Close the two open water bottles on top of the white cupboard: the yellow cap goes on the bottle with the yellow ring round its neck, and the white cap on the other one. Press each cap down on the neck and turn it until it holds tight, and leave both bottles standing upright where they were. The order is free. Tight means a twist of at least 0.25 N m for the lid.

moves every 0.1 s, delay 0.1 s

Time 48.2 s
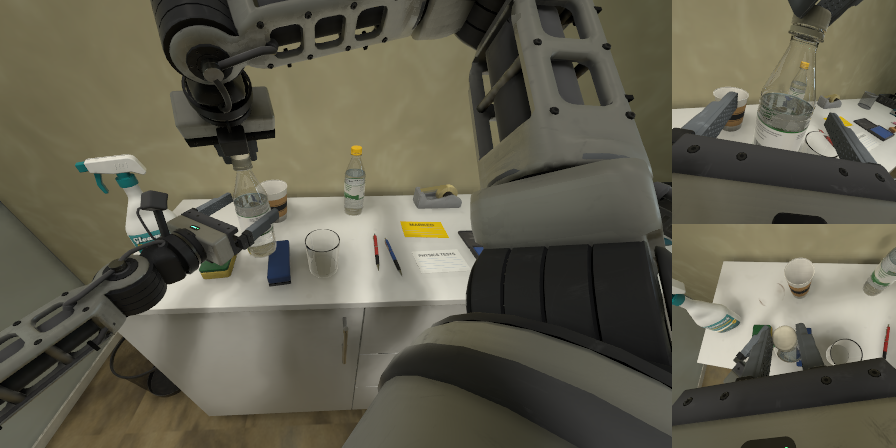C537 R460538357479575563595500532030e544491336 L459562353548500588588500452110e404560238

R534499550501507500500e529527511 L501500500
R536498553501508500500
R532499553501508500500
R526498551501508500500e511519505
R520498550501508500500
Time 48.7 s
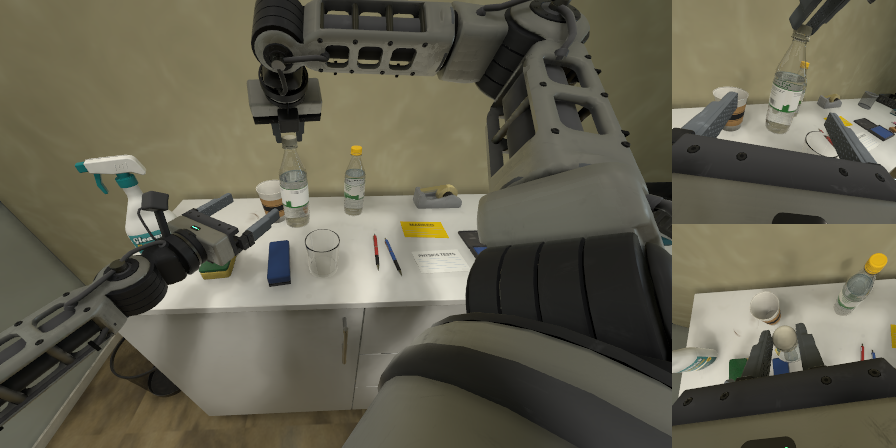C537 R477538382487575565598500519030e556502339 L459562353548500588588500452110e404561238

R514498551500508500500
R508498552501508500500
R502498552501508501500
R497500550501507501500
R492504547501506500500
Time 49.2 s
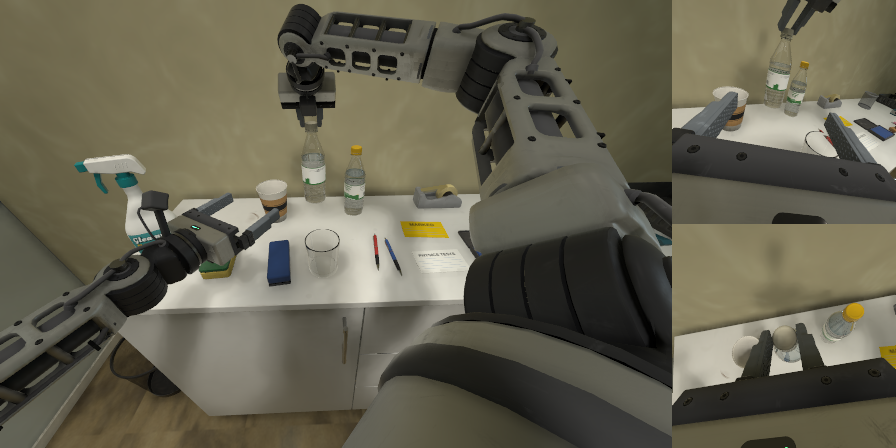C537 R485538414499575566600500502030e546506343 L459562353548500588588500452110e404560238

R489512539502506500500
R490522529502504501500
R493528518501502501500
R495529508
R495524502501500500500
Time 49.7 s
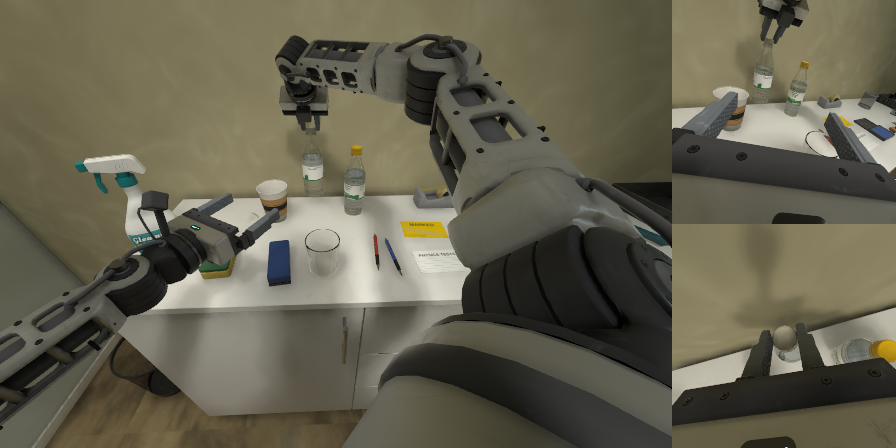C537 R482550431504575566600500493030e533512346 L459562353548500588588500452110e404560238

R498516499
R499510498
R500506499e499498500
R499502500
R499503500
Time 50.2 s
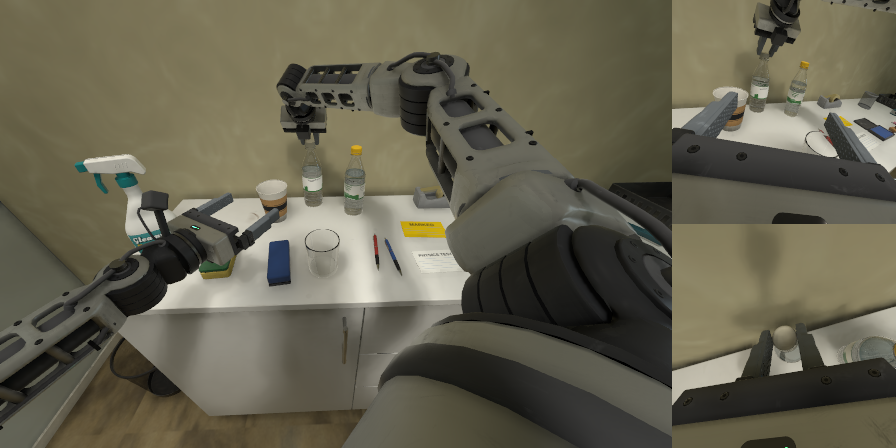C537 R482557432504574567600500494030e533513347 L459562353548500588588500452110e404560239

hold
hold
R500503500
hold
hold
